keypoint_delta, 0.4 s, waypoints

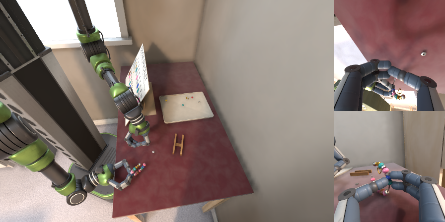R -132 683 212, 99 -13 -4, -4 2 -100, 3, tips 0 -11 128, 12 9 131, -12 11 130. L -129 673 340, -21 93 -29, 96 15 -22, 0, tips 0 6 128, 12 -5 130, -12 -4 130. Base. Camera 732, 2 77 64, 100 -2 0

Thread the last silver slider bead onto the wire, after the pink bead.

R501501500500498494500498503t500503499i500499499m500492494 L500500500t500500499i500500499m500500499 B500500500
